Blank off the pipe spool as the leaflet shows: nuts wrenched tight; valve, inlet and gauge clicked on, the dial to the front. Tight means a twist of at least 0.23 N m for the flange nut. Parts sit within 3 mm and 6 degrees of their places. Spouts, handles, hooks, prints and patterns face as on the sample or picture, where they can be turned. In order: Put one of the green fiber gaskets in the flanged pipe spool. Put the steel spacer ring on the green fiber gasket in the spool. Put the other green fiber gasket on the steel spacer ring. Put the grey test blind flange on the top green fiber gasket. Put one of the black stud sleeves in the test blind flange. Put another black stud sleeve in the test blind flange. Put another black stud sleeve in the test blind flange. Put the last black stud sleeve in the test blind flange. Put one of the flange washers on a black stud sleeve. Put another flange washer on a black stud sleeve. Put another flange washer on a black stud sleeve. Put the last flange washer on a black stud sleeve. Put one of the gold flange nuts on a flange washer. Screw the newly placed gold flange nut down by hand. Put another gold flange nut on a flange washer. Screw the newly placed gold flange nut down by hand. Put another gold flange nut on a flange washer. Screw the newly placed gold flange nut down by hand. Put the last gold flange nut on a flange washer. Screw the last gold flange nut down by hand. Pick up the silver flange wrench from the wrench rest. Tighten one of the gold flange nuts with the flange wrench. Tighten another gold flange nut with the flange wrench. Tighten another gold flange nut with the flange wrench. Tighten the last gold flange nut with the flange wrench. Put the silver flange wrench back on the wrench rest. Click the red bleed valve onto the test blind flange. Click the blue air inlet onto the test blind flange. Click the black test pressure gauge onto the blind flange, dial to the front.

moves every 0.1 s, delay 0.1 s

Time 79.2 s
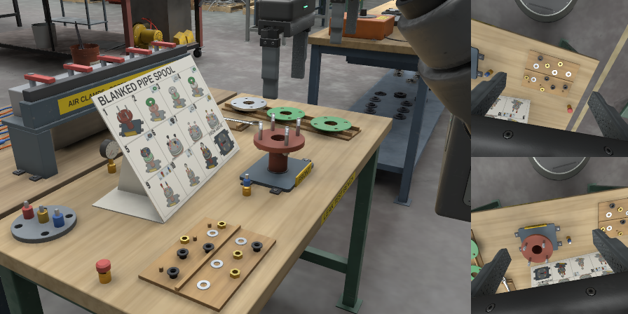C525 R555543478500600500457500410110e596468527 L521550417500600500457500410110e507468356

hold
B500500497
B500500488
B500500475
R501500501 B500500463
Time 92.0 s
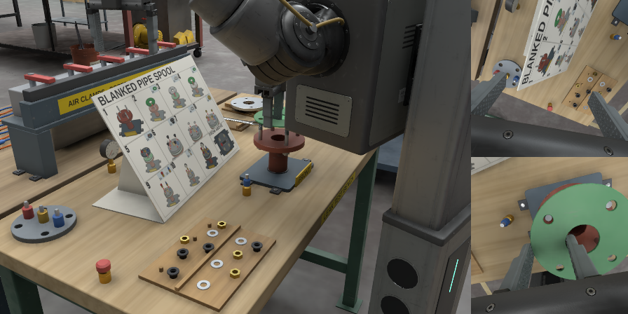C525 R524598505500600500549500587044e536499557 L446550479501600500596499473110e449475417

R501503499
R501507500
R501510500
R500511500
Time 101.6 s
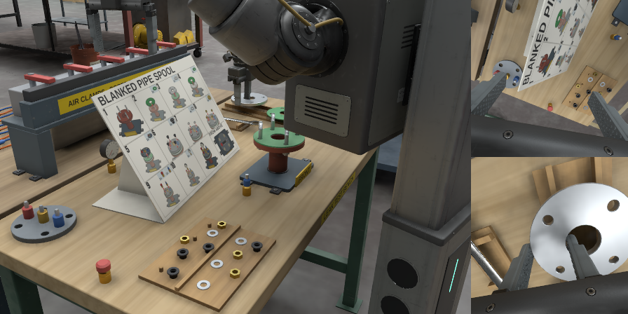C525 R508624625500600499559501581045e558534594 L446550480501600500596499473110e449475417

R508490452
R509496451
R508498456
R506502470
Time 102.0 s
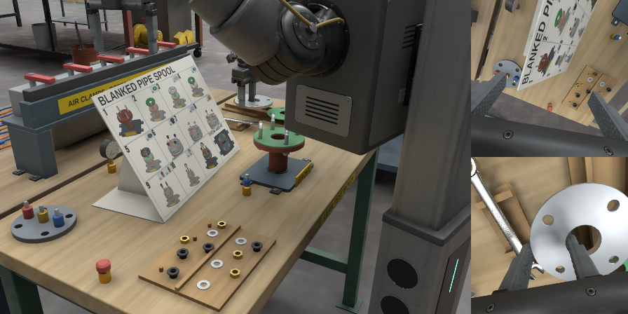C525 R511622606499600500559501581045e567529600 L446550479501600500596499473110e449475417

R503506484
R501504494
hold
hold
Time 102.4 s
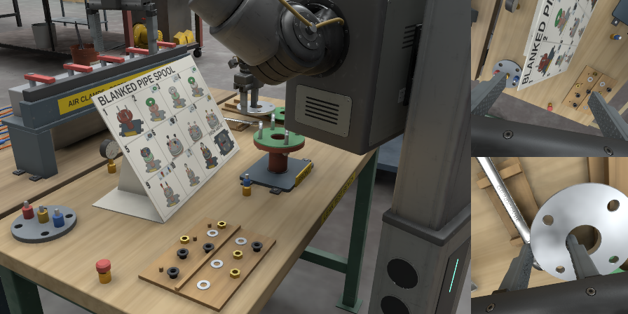C525 R512624600499600499559501581045e569530601 L446550479501600500596499473110e449475417

hold
R501497499502500499500
hold
R500495499 L500497499
R500488500e498488499 L500491499e501491500
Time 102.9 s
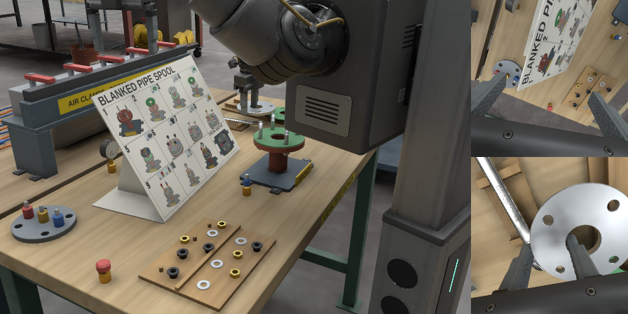C525 R513625600500600500559500581045e568530601 L446550479501600500596499473110e449475417

R500480499e498479499 L501483499e501482500
R501472499e499473499 L501476499e501476500
R501468499e500471499 L501472498e502475500
R501470500e500473499 L501474498e501477500
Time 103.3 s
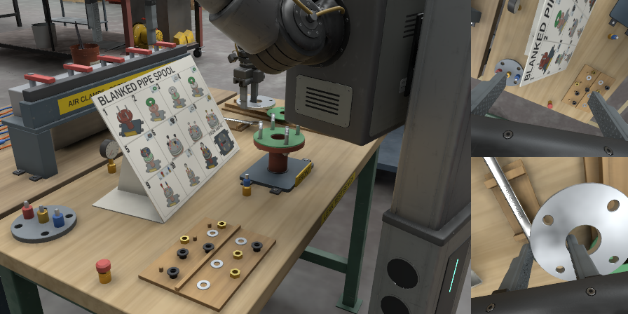C525 R512618600500600500559501581045e568524601 L446544479501600500596499473110e450469417

R500474500e499476499 L501477499e500478500
R500476500e499476499 L500479499e500478500
R500477500e498477499 L500480499e499479500
R501483499e498481499 L501486499e497483500
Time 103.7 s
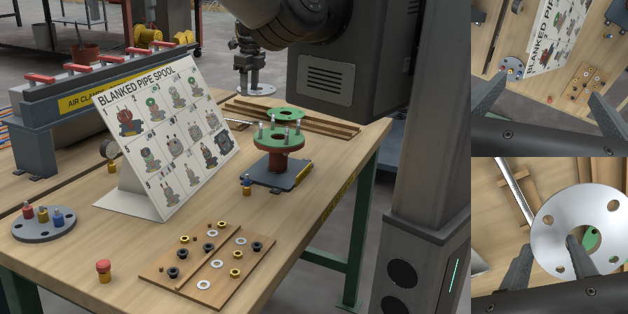C525 R512608600500600500559501581045e569514601 L446534479501600500596499473110e450459417

R501492499
hold
hold
hold
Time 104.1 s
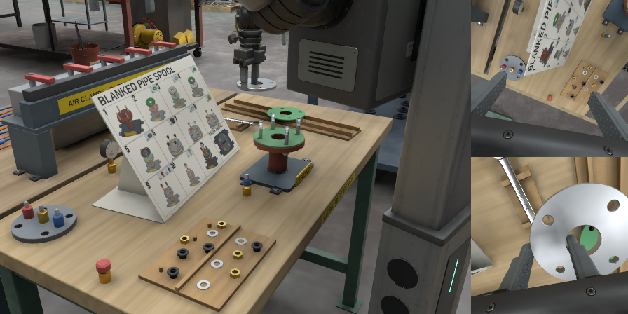C525 R512605600500600500559500581045e568510601 L446530479501600500596499473110e449455417

hold
R502490494502503499500
R502485485502507498500
R502484469501515499500
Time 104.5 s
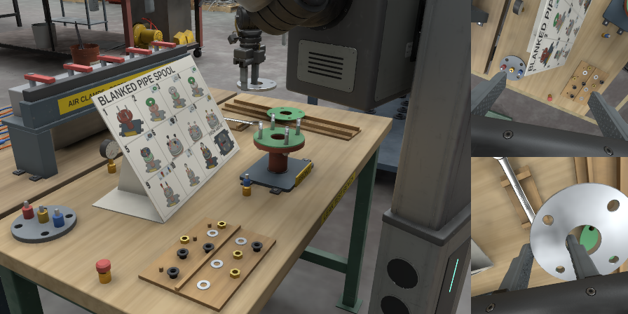C525 R513604599500600500560500580045e568510601 L446530479501600500596499473110e449455417

R503487455501522499500e496490497
R504489445501528500500e491489494
R505489442501529499500e485484490
R505489440501530499500e481488488
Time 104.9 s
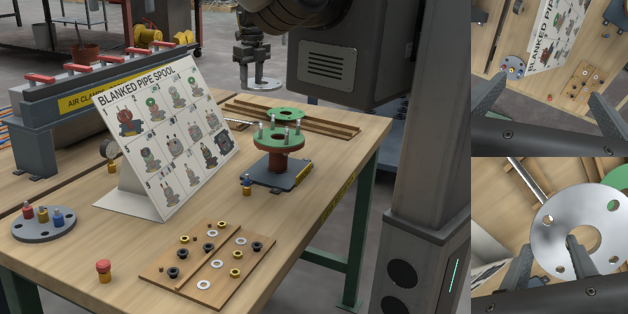C525 R514600583500600501581499559045e567507600 L446530479501600500596499473110e449455417

R505489440501530499500e477486484
R505489440500530499500e474484480
R506490441500530499500e472488478
R505489441500529499500e471494477 L500499499
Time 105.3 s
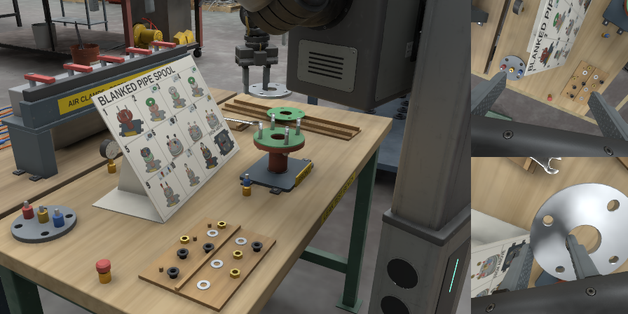C525 R516596559500600501598500519045e559502594 L446530479501600500596499473110e449455417

R505490440500530499500e468488471
R505490440500530498500e466483465
R506490442500529498500e467486462
R505494451500523498500e473495469
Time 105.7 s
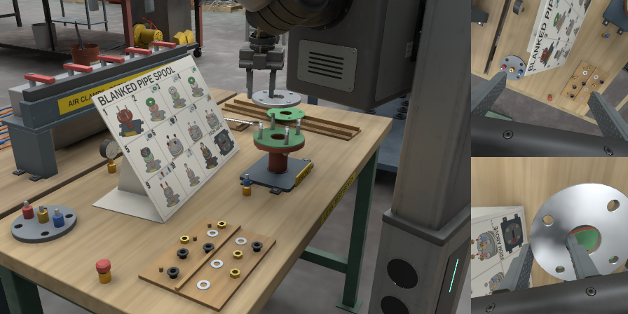C525 R518593535500600501597501475045e546498582 L446530479501600500596499473110e449455417

R504500463500517499500e479502476
R502509480500510499500e486511486
R502515493e493514496
R501511500e498509500
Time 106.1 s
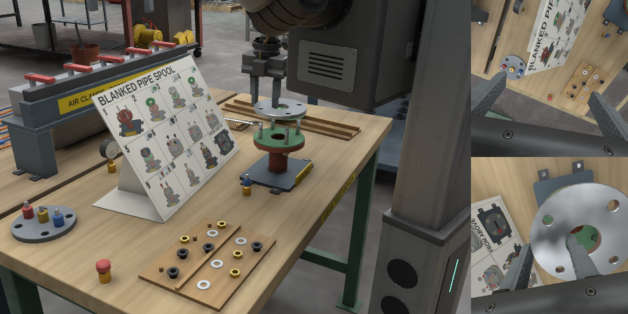C525 R520594520500600502587501451045e537499571 L446530479501600500596499473110e449455417

R501503500e500502501
Re502498502
R501496498499500499500
R501497499
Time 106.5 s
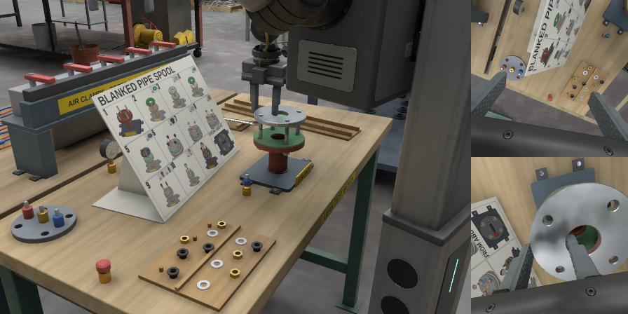C525 R520597520500600502587501451045e536502570 L446530479501600500596499473110e449455417

R501499500
R501503500498500498500
R501506500e501505502
R501508500499501499500e499506498
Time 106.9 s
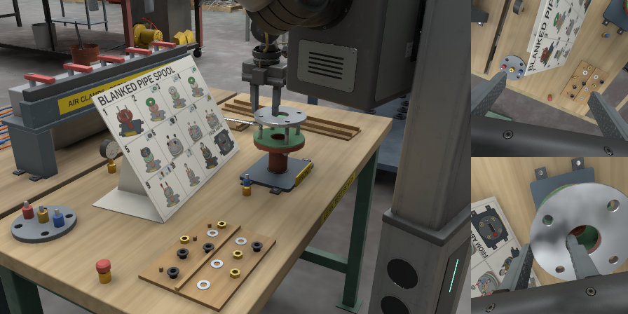C525 R520598520501600501587500451045e536503571 L446530479501600500596499473110e449455417

R501509499e498507498
R501509499e499509500
R501507499e499506499
hold
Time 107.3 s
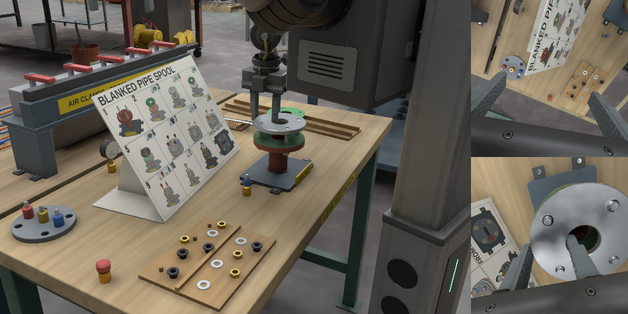C525 R520603520500600501587500450045e536506571 L446530479501600500596499473110e449455417

hold
hold
hold
hold
hold
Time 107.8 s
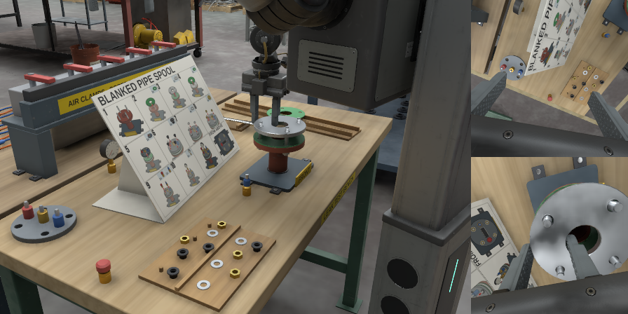C525 R520604520501600501587500450045e535507570 L446530479501600500596499473110e449455417

R501498500
hold
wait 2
R501503499
R501510499
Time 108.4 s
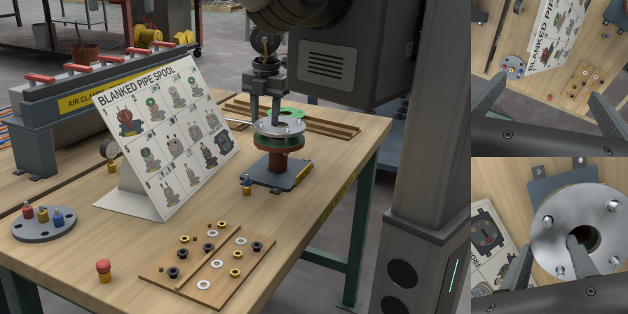C525 R520605520500600500587500450045e535507571 L446530479501600500596499473110e449455417

R501512500
R501510500
hold
hold
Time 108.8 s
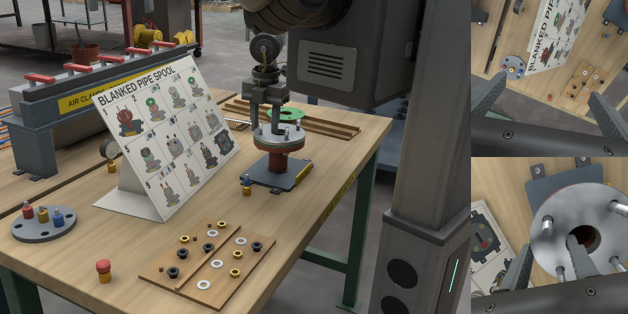C525 R520610520501600500587500450045e535512570 L446530479501600500596499473110e449455417

R501498499
hold
hold
R501500500500500500512
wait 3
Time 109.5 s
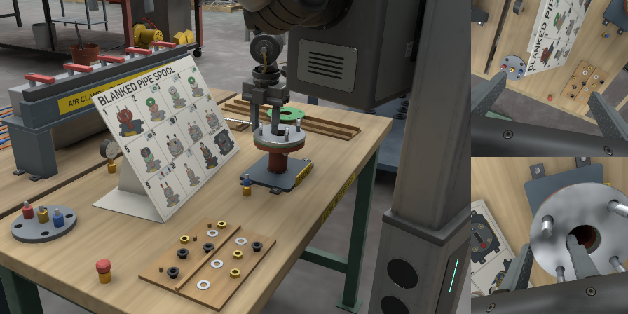C525 R520610520501600500587500450051e535512570 L446530479501600500596499473110e449455417

hold
R500500500
R500494500
R500483500
R501471501
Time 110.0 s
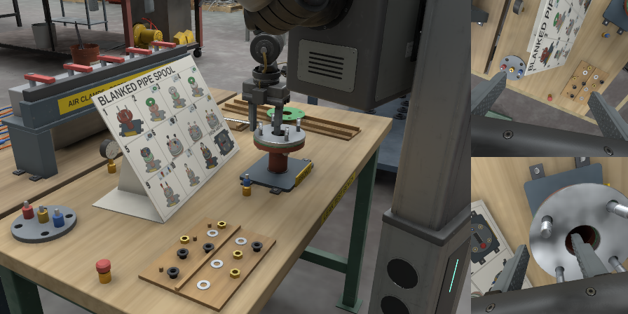C525 R521610520501600500587500450057e535512570 L446530479501600500596499473110e449455417

R502463504
R505467514500500500503
R510482529
R514499542500501500500e530494533
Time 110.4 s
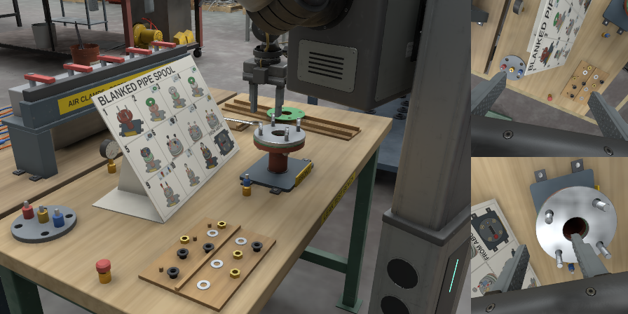C525 R521596522500600501587500450060e538501573 L446530479501600500596499473110e449455417

R516510551500502500500
R516514553
R515515553500502500500
R514515553
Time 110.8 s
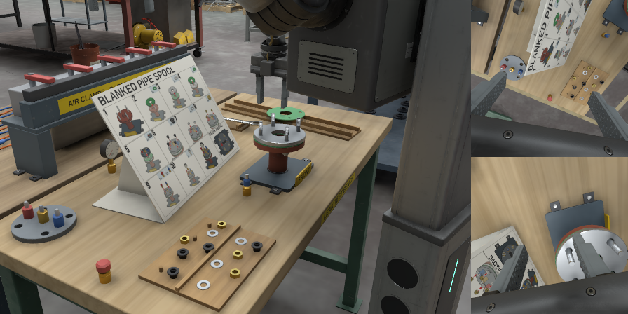C525 R527599541500600500586500448060e552502588 L446530479501600500596499473110e449455417

R512514554500502500500
R510514554e536507521
R509515553501502500500
R507515554
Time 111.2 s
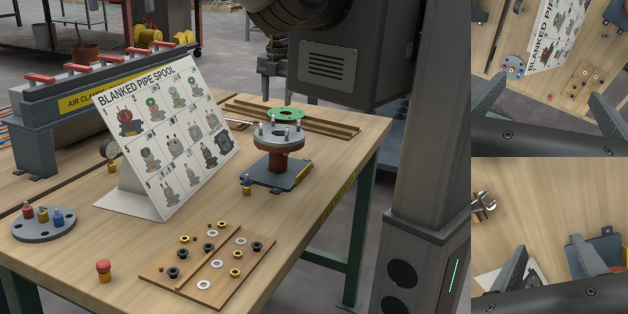C525 R531605563500600500584499446060e569506601 L446530479501600500596499473110e449455417

R506515554500502500500
R505514555
R506514555501502500500
R505514554
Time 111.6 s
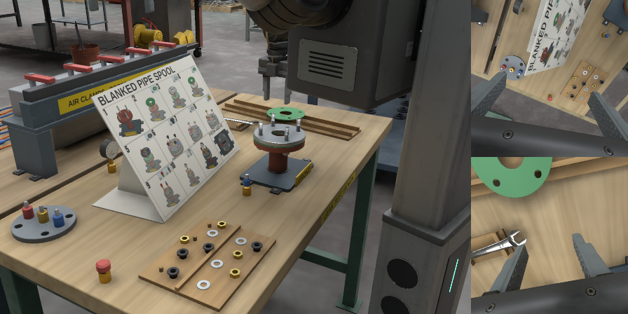C525 R534611586501600500583499445060e581510607 L446530479501600500596499473110e449455417

R505514554501501500500e511506504
R505514553500502500500e506507502
R504513550e502508501
R503515540
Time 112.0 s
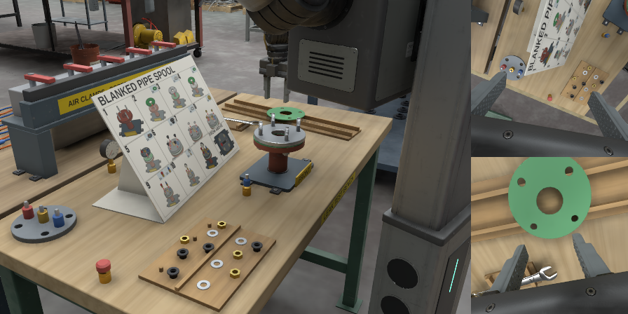C525 R535617608501600500582499443060e585513609 L446530479501600500596499473110e449455417

R502517523
R501515509
R500507502501501500500
R500501500
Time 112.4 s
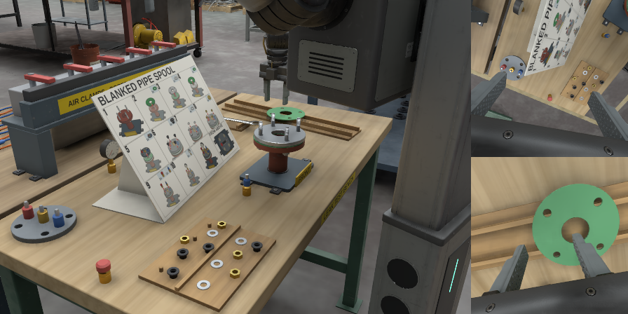C525 R536623620501600500582499442060e584518608 L446530479501600500596499473110e449455417

hold
hold
R500507500
R500512500
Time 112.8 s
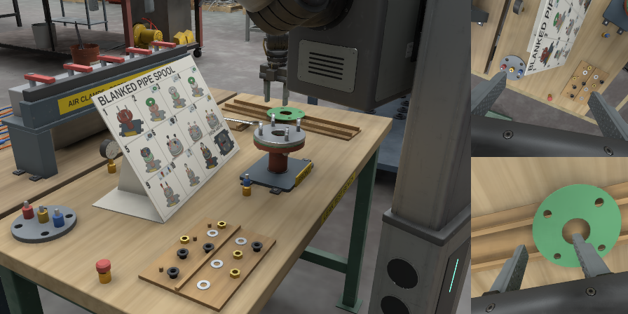C525 R536624620501600500581500442060e584518608 L446530479501600500596499473110e449455417

R500514500
R500510500
R501509500
R500508500
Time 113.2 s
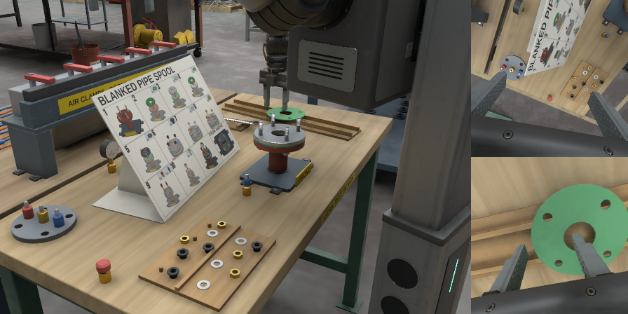C525 R536629620501600500581500442060e583522608 L446530479501600500596499473110e449455417

hold
hold
hold
R501500499500500501460
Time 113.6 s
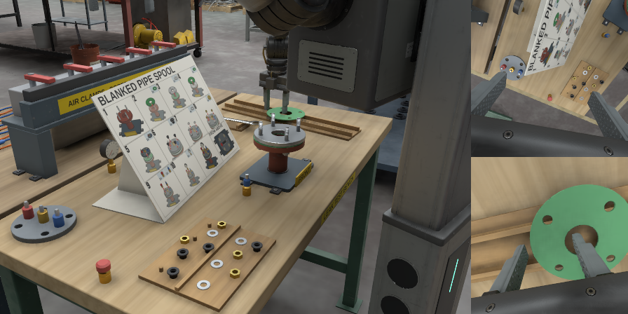C525 R536631620501600500581500442060e583523607 L446530479501600500596499473110e449455417

R501500499500500501460
R500500500500500500460
R500500500500500500460
R500500500500500500490
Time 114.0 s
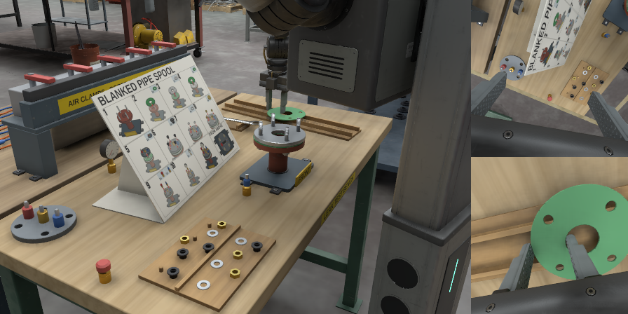C525 R536631620500600501581500442045e583523608 L446530479501600500596499473110e449455417

R500500500500500500490
R500500500500500499490
hold
hold
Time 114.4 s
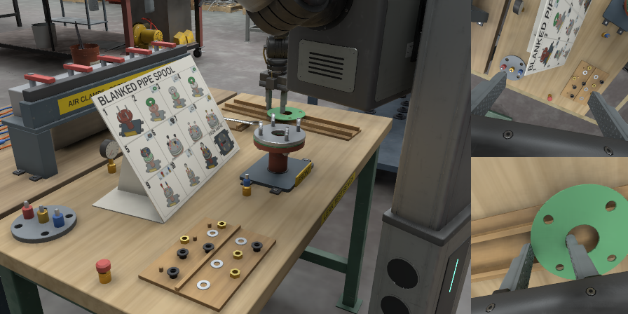C525 R536631620500600501581500442044e583523608 L446530479501600500596499473110e449455417

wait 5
R500501500
hold
hold
R500489499
R499477495500500500500
R495470480
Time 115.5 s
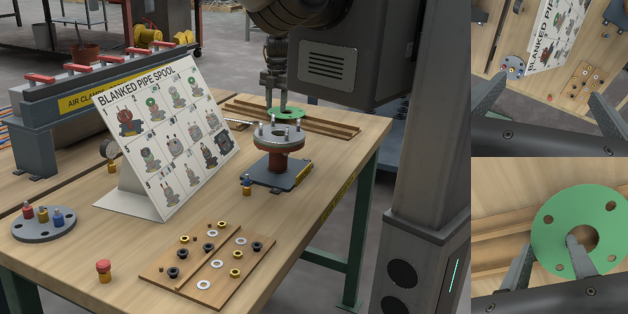C525 R536628619500600501581500442044e583523608 L446530479501600500596499473110e449455417

R493472463499499500500e501479501
R492475452500498500500e496480499
R491477447
R490479445499498500500
